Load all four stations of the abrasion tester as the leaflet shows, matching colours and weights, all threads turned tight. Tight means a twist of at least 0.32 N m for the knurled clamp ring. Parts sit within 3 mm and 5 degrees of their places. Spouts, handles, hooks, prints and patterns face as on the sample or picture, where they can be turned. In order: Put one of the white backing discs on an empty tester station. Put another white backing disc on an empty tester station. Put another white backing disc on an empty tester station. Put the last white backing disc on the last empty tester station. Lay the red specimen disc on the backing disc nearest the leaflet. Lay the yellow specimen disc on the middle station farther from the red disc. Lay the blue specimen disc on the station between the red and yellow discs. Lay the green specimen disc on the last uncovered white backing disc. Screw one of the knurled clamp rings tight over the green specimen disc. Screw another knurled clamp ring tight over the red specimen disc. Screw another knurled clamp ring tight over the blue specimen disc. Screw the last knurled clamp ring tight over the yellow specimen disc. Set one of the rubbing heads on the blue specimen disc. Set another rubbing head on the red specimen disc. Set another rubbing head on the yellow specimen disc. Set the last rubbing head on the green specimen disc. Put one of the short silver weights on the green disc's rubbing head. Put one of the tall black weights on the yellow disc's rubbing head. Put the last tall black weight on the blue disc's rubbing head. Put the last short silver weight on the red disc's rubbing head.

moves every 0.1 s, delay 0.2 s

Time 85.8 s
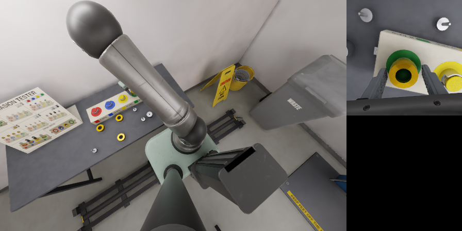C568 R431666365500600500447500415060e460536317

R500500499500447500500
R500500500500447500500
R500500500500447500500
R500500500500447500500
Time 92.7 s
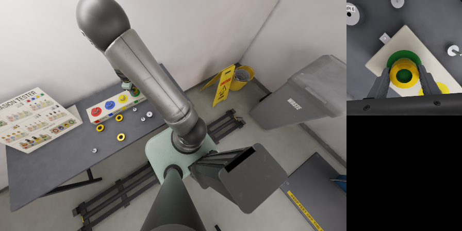C568 R431666365500600500467500405047e460536317

R499499500500532500513
R499499500500517500500
hold
hold
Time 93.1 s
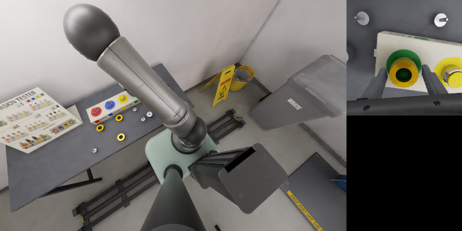C568 R431666365500600500427500432060e456537313

hold
hold
R501500499500488500500
R501500499500474500500
R500500500500461500500
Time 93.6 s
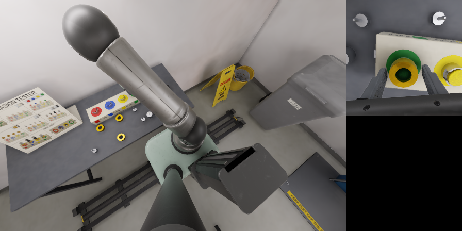C568 R431666365500600500432500427060e457537314

R500500501500452500500
R500500500500448500500
R500500500500447500500
R500500500500447500500
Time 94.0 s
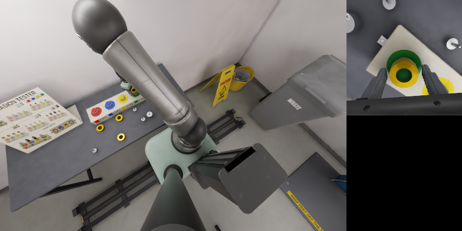C568 R431666365500600500484500401060e460536317

R500500500500447500500
R500500500500448500500
R500500500500448500500
R500500500500447500500
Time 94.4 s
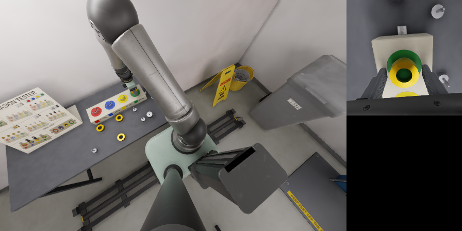C568 R431666365500600500561500421060e466535323

R500500500500447499500
R500500500500447499500e516502516
R500500500499448500500
R501500500499448500500
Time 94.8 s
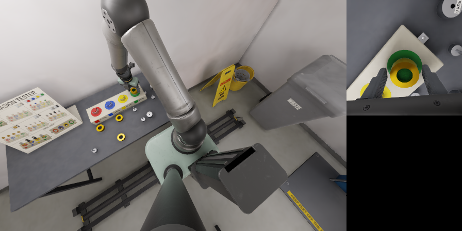C568 R431666365500600500599500490060e472535329

R500500500500447500500
R500500500500447500500
R500500500500448500500
R500500500500448500500
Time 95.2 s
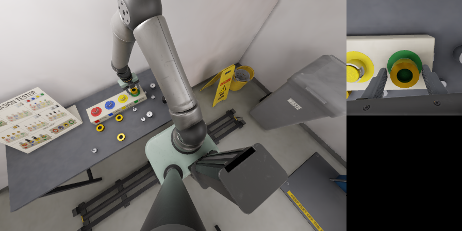C568 R431666365500600500569500573060e481536337

R500500500500447500500
R500500500500447500500
R500500500500447500500
R500500500500447500500e517510517
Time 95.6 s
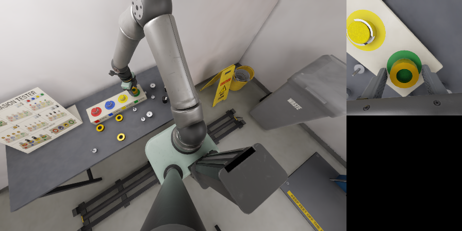C568 R431666365500600500494500600060e487539343

R500501500500448500500
R500501500500448500500
R500500499500447500500
R500500500500447500500
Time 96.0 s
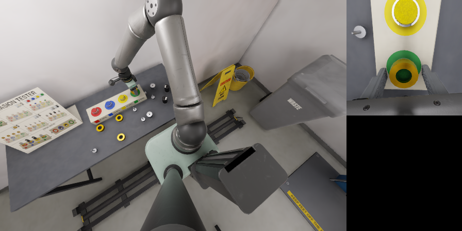C568 R431666365500600500424500565060e494543350

R500500500500447500500
R500500500500447500500
R500500500500449500500e515515514
R500500500500458500500
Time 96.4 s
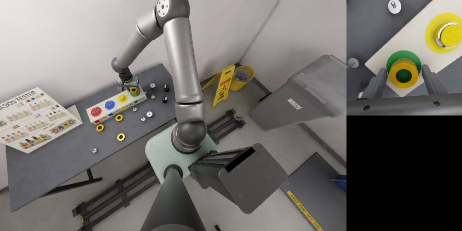C568 R431666365500600500401500489060e500548356

R500500500500469500500
R500500500500483500500
R500501500500494500500
hold
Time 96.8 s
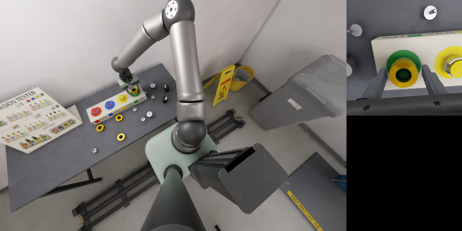C568 R431666365500600500417500445060e503552359

R500500500500500500475
hold
hold
hold
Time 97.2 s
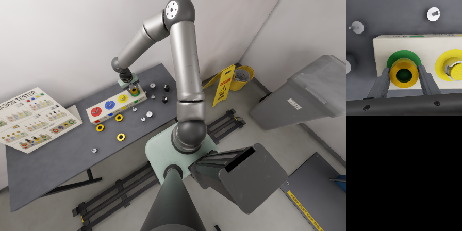C568 R431666365500600500418500443047e503553359

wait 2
R500500500500513500500
R500500500500527500500
R500500500500539500500
R499500499500548500500
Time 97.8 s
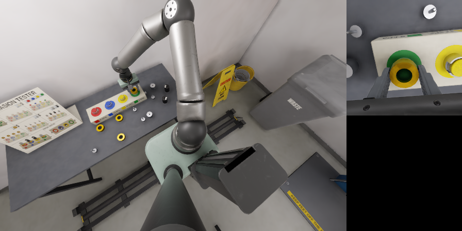C568 R431666365500600500411500455047e503552359

R499500499500552500500e488488489
R499500499500553500500
R499500500500553500500
R499500500500553500500
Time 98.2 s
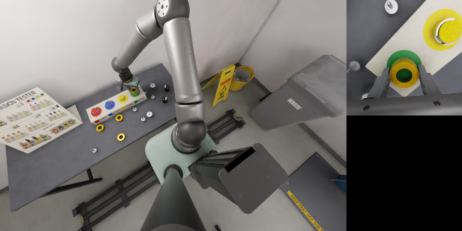C568 R431666365500600500406500535047e496546353

R499500500500553500500
R499499500500553500500
R499499500500553500500
R499499500500553500500
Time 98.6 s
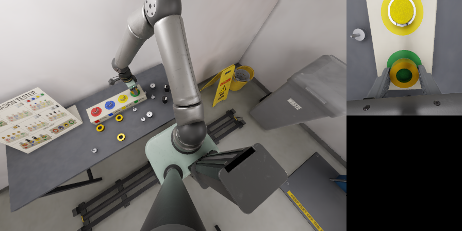C568 R432666365500600500462500592047e490541347

R499499500500553500500e486493486
R499499500500553500500
R499499500500553500500
R499499500500553499500
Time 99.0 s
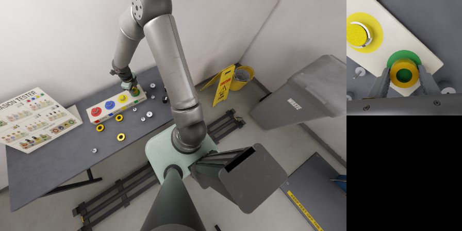C568 R432666365500600500541500591047e483537340

R499499500500553499500
R499499500500553500500
R499499500501553500500e488497487
R499499500501553500500
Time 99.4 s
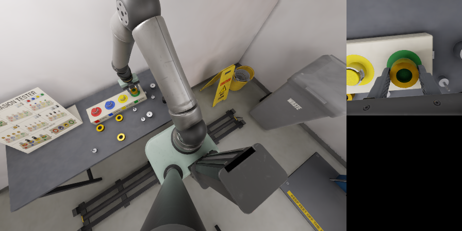C568 R432666365500600499591500542047e478536335

R499499500500552500500
R499499500500552500500
R499499500500553500500
R499499500500553499500
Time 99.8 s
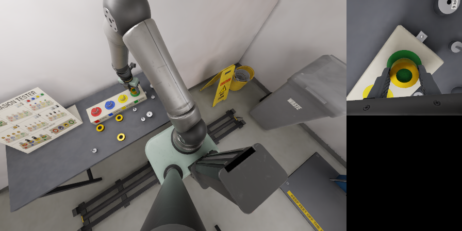C568 R431666365500600500589500454047e471535328

R499499500500553499500
R499499500500553500500
R500499500500553500500
R500499500500553500500
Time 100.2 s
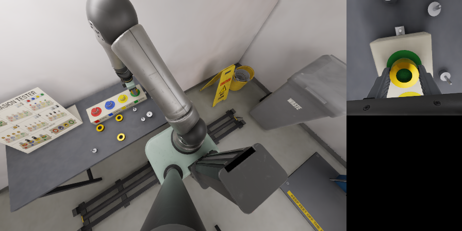C568 R431666365500600500528500404047e464535322

R500499500500553500500
R499499500500551500500e488503488
R499499499500542500500
R499499499500531500513
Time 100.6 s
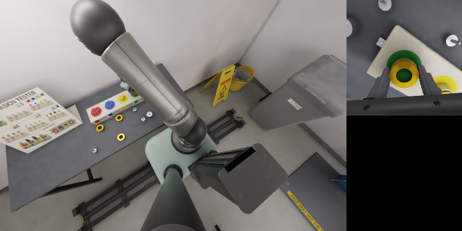C568 R432666365500600500450500414047e458536316

R499499499500517500500
R500499500500506500500
hold
hold
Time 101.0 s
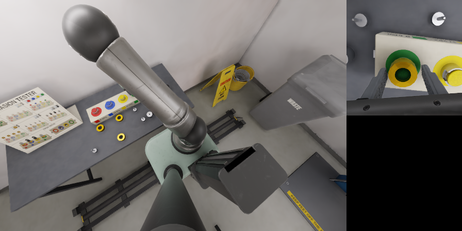C568 R431666365499600500426500432060e456537313

hold
R500500499500487500500
R500500499500473500500
R500500500500461500500
R500500501500452500500
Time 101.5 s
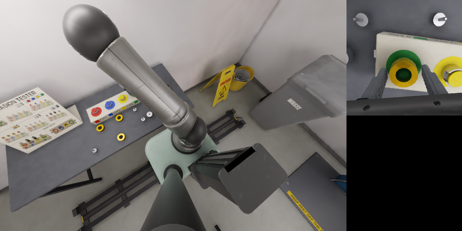C568 R431666365500600500432500427060e457537314

R500500501500448500500
R501500500500447500500
R500500500500447500500
R500500500500447500500
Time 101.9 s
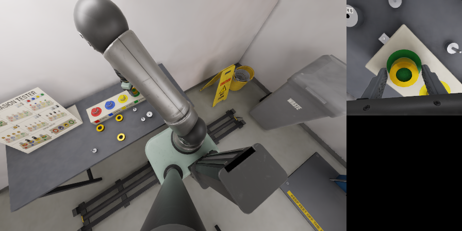C568 R431666365500600500504500400060e463535320

R500499500500447500500e516499515
R500499500500447500500
R500500500500448500500
R500501500500448500500
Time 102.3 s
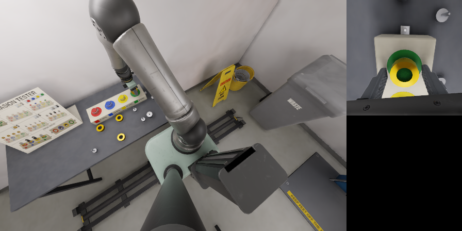C568 R431666365500600500576500435060e470534327

R500500500500447500500
R500500500500447500500
R500500500500447500500
R500500500500447500500e516504516
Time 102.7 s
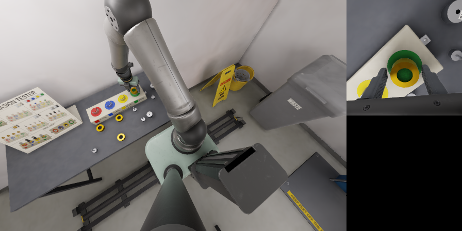C568 R431666365500600500599500510060e476535332

R500500500500448500500
R501500500500448500500
R500500500500447500500
R500500500500447500500
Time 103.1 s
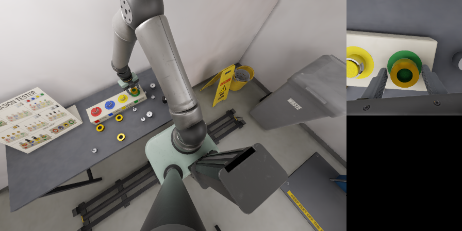C568 R431666365500600500561500579060e483537339

R500501500500448500500
R500501500500448500500e515508516
R500500500500447500500
R500500500500447500500
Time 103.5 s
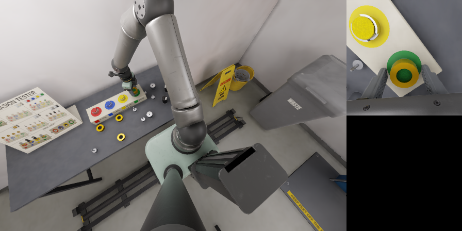C568 R431666365500600500485500599060e489540346

R500500499500447500500
R500500500500447500500e516512515
R500500500500448500500
R500500500500448500500
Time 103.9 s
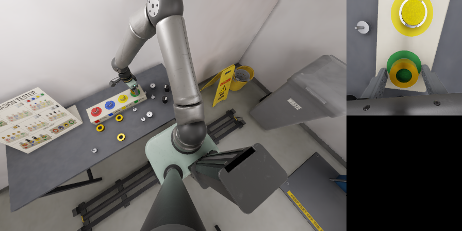C568 R431666365500600500417500556060e496545352

R500500500500447500500
R500501500500449500500
R500500500500457501500e512513511
R500500500500468501500
